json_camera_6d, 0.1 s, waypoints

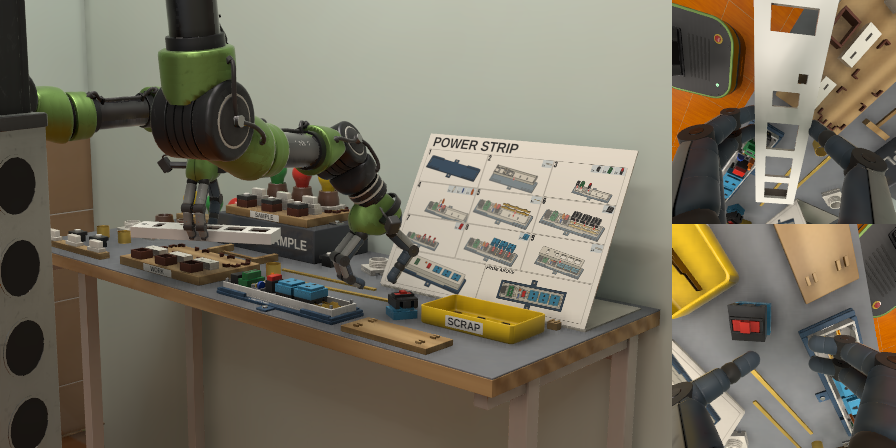R 63 100 1611, 0 98 19, -91 8 -41, 47, tips 0 -32 129, 12 31 131, -12 32 131. L -238 6 1799, 0 98 18, 25 -17 95, 51, tips 0 33 145, 12 -35 146, -12 -35 146. Base. Camera 444, 0 -98 -18
{"right": {"position": [0.063, 0.100, 1.611], "rotation": [0.416, 0.173, -0.893, -0.910, 0.075, -0.409], "gripper": 0.047, "thumb": [0.000, -0.032, 0.129], "index": [0.012, 0.031, 0.131], "middle": [-0.012, 0.032, 0.131]}, "left": {"position": [-0.238, 0.006, 1.799], "rotation": [-0.969, -0.046, 0.243, 0.247, -0.171, 0.954], "gripper": 0.051, "thumb": [0.000, 0.033, 0.145], "index": [0.012, -0.035, 0.146], "middle": [-0.012, -0.035, 0.146]}, "base": [0.000, 0.000, 0.000]}

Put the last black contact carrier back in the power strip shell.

{"right": {"position": [0.106, 0.104, 1.601], "rotation": [0.276, 0.177, -0.945, -0.961, 0.052, -0.271], "gripper": 0.047, "thumb": [0.000, -0.033, 0.129], "index": [0.012, 0.031, 0.131], "middle": [-0.012, 0.032, 0.131]}, "left": {"position": [-0.238, 0.006, 1.799], "rotation": [-0.968, -0.043, 0.249, 0.252, -0.179, 0.951], "gripper": 0.037, "thumb": [0.000, -0.001, 0.131], "index": [0.012, -0.005, 0.138], "middle": [-0.012, -0.007, 0.139]}, "base": [0.000, 0.000, 0.000]}
